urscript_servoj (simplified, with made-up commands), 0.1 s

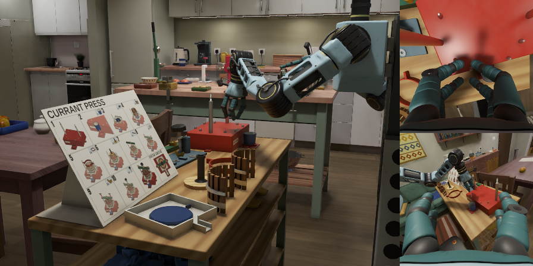R joints -33 21 58 141 -59 85 -129, 303 -289 301, 51 84 -19, 81 -54 -22, 112, tips 19 -66 131, 19 66 131, -19 66 131, -19 -66 131. L joints 47 12 -48 96 40 -107 128, 493 8 133, 18 -6 -98, -29 -96 1, 11, tips 19 15 130, 19 -12 129, -19 -13 129, -19 13 129. Torso joints 712. Base. Camera 26 1590 424, 35 -91 -21, -93 -35 0
right: servoj([-0.5731, 0.3711, 1.0177, 2.4653, -1.0223, 1.4788, -2.2463])
right: rq_move(0)
right: set_thumb([0.019, -0.066, 0.131])
right: set_index([0.019, 0.066, 0.131])
right: set_middle([-0.019, 0.066, 0.131])
right: set_ring([-0.019, -0.066, 0.131])
left: servoj([0.8204, 0.2078, -0.8438, 1.6730, 0.6903, -1.8636, 2.2329])
left: rq_move(231)
left: set_thumb([0.019, 0.015, 0.130])
left: set_index([0.019, -0.012, 0.129])
left: set_middle([-0.019, -0.013, 0.129])
left: set_ring([-0.019, 0.013, 0.129])
set_torso([0.712])
set_base([0.000, 0.000, 0.0000])

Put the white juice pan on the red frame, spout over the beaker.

left: servoj([0.7824, 0.4481, -0.7792, 1.8469, 0.7499, -1.7983, 2.0450])
left: rq_move(206)
left: set_thumb([0.019, 0.019, 0.131])
left: set_index([0.019, -0.019, 0.131])
left: set_middle([-0.019, -0.019, 0.131])
left: set_ring([-0.019, 0.018, 0.131])
